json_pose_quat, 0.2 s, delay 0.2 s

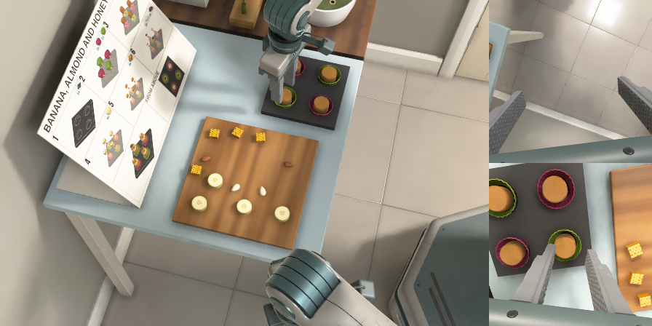R 527 -472 71, 0 1 -100, 74 67 1, 42. L 688 78 260, 0 0 -100, 0 100 0, 128. Base. Camera 802 283 1307, -10 -44 -89, -96 27 -2
{"right": {"position": [0.527, -0.472, 0.071], "rotation": [0.000, -0.406, -0.914, -0.004], "gripper": 0.042}, "left": {"position": [0.688, 0.078, 0.260], "rotation": [0.001, 0.001, -1.000, -0.001], "gripper": 0.128}, "base": [0.000, 0.000, 0.000]}

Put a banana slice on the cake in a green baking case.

{"right": {"position": [0.620, -0.401, 0.076], "rotation": [-0.003, -0.406, -0.914, -0.001], "gripper": 0.039}}
